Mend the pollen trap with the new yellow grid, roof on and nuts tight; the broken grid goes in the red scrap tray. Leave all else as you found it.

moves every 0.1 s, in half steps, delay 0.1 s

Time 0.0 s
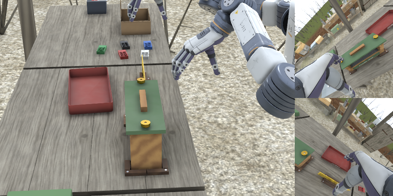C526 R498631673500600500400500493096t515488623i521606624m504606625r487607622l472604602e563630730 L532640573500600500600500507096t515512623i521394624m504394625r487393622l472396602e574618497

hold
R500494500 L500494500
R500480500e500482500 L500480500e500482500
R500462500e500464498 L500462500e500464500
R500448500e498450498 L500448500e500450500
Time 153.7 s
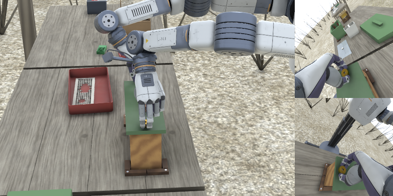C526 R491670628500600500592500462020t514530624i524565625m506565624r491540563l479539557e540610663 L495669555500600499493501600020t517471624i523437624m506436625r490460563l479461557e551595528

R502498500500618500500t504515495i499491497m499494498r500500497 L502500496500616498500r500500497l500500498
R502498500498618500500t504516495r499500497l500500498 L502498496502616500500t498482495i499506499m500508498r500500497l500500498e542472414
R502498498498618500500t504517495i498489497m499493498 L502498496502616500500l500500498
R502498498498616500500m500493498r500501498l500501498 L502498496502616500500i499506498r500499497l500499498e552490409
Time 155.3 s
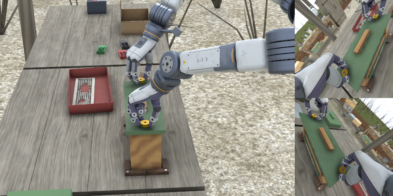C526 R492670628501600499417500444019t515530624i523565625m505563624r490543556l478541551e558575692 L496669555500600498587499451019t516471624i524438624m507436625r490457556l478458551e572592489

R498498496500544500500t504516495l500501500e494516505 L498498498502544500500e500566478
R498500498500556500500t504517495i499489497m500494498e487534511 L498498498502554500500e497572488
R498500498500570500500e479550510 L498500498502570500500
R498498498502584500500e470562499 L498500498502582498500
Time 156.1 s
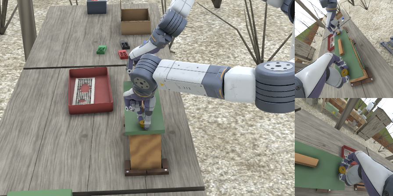C526 R492669628500600499405500532019t514530624i524565625m506563624r490543556l478542551e550588689 L496669555500600498515498401019t515471624i524438624m507436625r490457556l478458551e566613492

R500500500502616498500e469518404 L500500502502618498500e431510623
R500500502502618498500 L500500504500618498500
R500500502502618498500 L498500504500618498500
R500500502502614498500e483536421 L501500506498612498500
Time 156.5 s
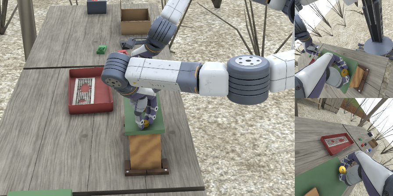C526 R491669628499600499454500589019t515530624i524564625m506563624r490543556l478542551e544592672 L495669554499600500441499419019t515471624i524438624m507436625r490457556l478458551e554616512

R500500502500592498500 L503500508498592498500
R500500502500568498500 L503500506498568498500
R502500500500552498500 L502500504498550498500
R500500500500548498500e497516472 L500498504498546500500e492460565
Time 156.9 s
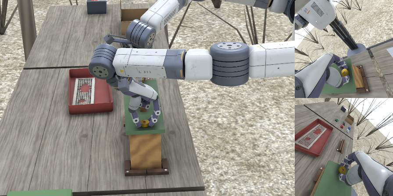C526 R491669628499600500514500599019t514530624i524564625m505563624r490543556l478542551e541598661 L496670554499600501405500468019t515471624i524438624m507436625r490457556l478458551e548615534

R500498500500546500500t506518494 L500498504500544500500e495464559
R498498500500546500500 L500498502500548500500
R498498502500548498500 L500498502500550500500t500482494m499509496
R498498502500542498500 L502498504498544500500e498488502
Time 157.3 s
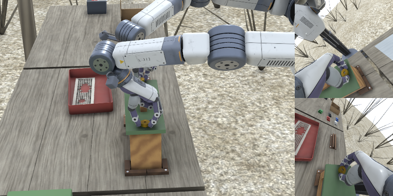C526 R492670628499600501543500590019t515530624i524565625m505563624r490543556l478542551e541602656 L496670554499600501400499497019t515471624i524438624m507436625r490457556l478458551e548609544

R500498502500526498500 L502498504498526500500
R500498502
hold
hold
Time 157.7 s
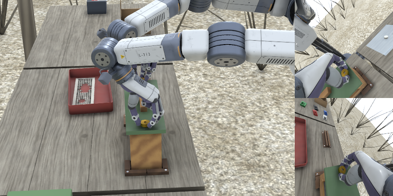C526 R492670628499600501560500580019t515530624i524565625m505563624r490543556l478542551e540605654 L496669554499600501401499517018t516471624i524438624m506436625r490457556l478458551e548608544

R500498502500496500500t503511497i499493498m500496498 L500498504500496498500t499489497i499503499m500505498
R500498502500490500500t501502500i500499500m500499500 L500498502500490498500t500498500i500501500m500501500e501504510
R500498502498478500500t500498500i500502500m500502500 L500498502500478500500t500502500i500498500m500498500
R500498502498464498500t500496500i500504500m500504500 L500498502500464500500t500504500i500496500m500497500
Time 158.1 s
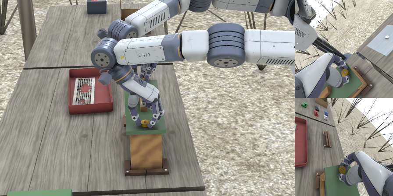C526 R492669628499600501558500582020t515530624i524565626m505563624r490543556l478542551e540604654 L496669554500600501401500515020t516471624i523437624m506435625r490457556l478458551e548609545

R500500502500444498500t500492500i500507500m500508500r500499501l500499501 L500500502500442500500t500507499i500492500m500493499r500501501l500501501
R500502500500422498500t500492500m501509500r500500503l501497503 L500502500500422498500t500507500i500491501m500493500r500501502l500500503
R500500500500400498500t500495500m501506501r500499505l501497506e511454549 L500502498500398498500m500495500r500502506l500501504e511498403
R502500498500384498500i499501500m501502501r500497505l500499504 L502500498500384500500i500498501r500501504l501503504e523496357
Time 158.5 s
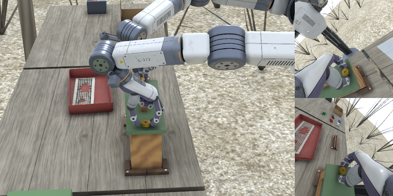C526 R491669628499600500527500596034t515523624i524572626m506571625r490543557l478541552e541600659 L496669555500600500402500480033t516477624i524430625m506429625r490458557l478459552e548610540

R502498500502376500500r500498505l500500502 L502496498500376500500r500503504l501502505
R502498498500374500500r500500503l500500502 L502494498502374500500r500501505l500500503e557504334
R502500500500376498500r500501503e529468592 L500496500502374500500l500500503
R500500502500376498500r500500502 L498498502502372502500t499500500
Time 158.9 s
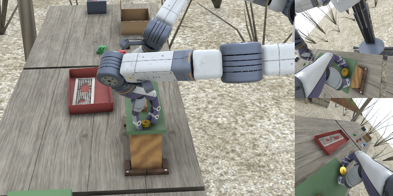C526 R491669628500600501460499591037t515521624i524573626m506573626r490540563l478540556e544591672 L496670554500600499436500423037t516480624i524428626m506427625r490460562l479461557e554609513

R502500502500378500500l501500502e538488601 L500498502500376502500r500500502
R502500502500382500500r500499501 L502498502502380502500r500500501
R502500502500392500500r500499501e536506585 L502498502502392502500
R500500502498406500500l500500501 L500500500502406502500
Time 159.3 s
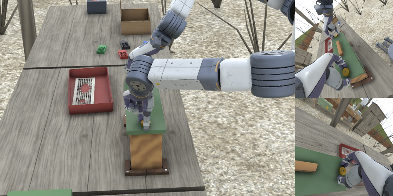C526 R492669628500600501403500523037t515521624i523573626m507573626r490541565l479539559e551588690 L496669555500600500523500403037t515480624i524428626m506427625r490460566l478461559e567604492

R498500500498418500500e527502550 L500502500500416500500e519408510
R498502502500430498500 L500502500500428500500
R496500500500442498500e514498521 L500500502500440500500
R498502502500450498500 L500500500500448500500
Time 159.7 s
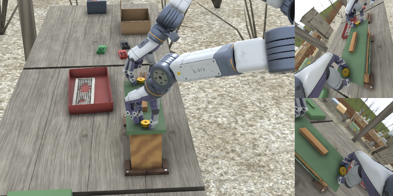C526 R492669628500600501404500472037t515521624i523573626m507573626r490540566l479539559e556589701 L496669555499600500569501427037t515480624i524428626m506427625r490460566l478461559e572589491

R498500500498452500500 L500500498500452498500e496426561
R498500500498454500500 L500500498500452498500e498458538
R498500500500448500500e502550524 L502502500500446498500e496488516
R500500498502438500500e498578526 L500500500500436500500e492512501
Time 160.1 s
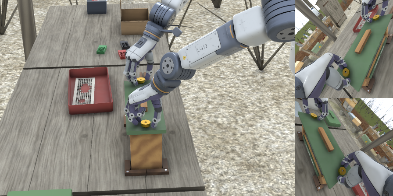C526 R492669628500600500421500438037t515521624i523573626m507573626r490540566l479539559e557592704 L496669555500600500590500457037t515480624i524428626m506427625r490460566l478461559e572575502

R500502502500430500500 L498498500500430502500e487532489
R500502502500424500500 L496498502500424502500e479546490
R498500502498416500500 L496500500500416502500e470554501
R500500498500408500500 L498502500500408500500e461564514
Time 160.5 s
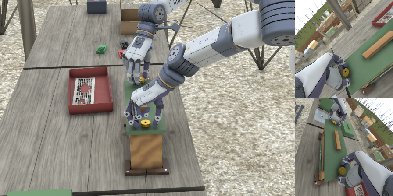C526 R492669628500600501454501411037t515521624i523573626m507573626r490540566l479539559e556605707 L496669555499600500600501500037t515480624i524428626m506427625r490460566l478461559e569579501

R500500500500398500500 L500502498500398500500e453556537
R500500498500386500500 L500500500500388498500
R500502498500376500500 L500500500500378498500
R500502500500372500500 L500500502500374498500e451522597
